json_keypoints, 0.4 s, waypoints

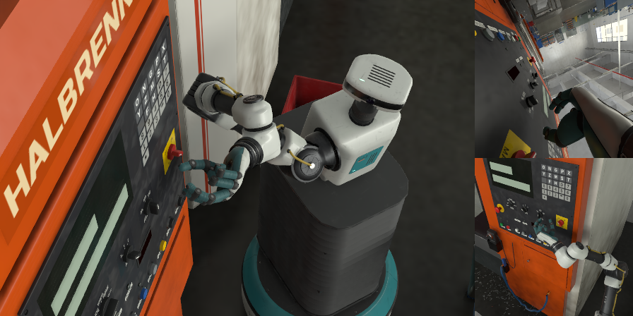R 271 -594 1491, -19 -84 50, 97 -26 -6, 36, tips 16 23 124, 24 74 125, 6 74 125, -9 40 66, -21 39 59. Camera 1087 -936 2704, -53 29 -79, 48 87 0
{"arm": {"points": [294.2, -492.6, 1430.4, 244.1, -586.5, 1492.3, 297.8, -600.7, 1489.2], "thumb": [16.2, 23.0, 124.4], "index": [23.8, 73.6, 125.2], "middle": [6.4, 73.6, 125.4], "ring": [-9.5, 40.3, 65.8], "little": [-20.9, 39.3, 59.1]}}

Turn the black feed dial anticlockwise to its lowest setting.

{"arm": {"points": [338.7, -549.2, 1428.1, 285.4, -645.5, 1484.1, 340.9, -662.3, 1477.5], "thumb": [15.4, 20.9, 124.2], "ring": [-9.5, 40.4, 65.6], "little": [-20.7, 39.3, 59.1]}}
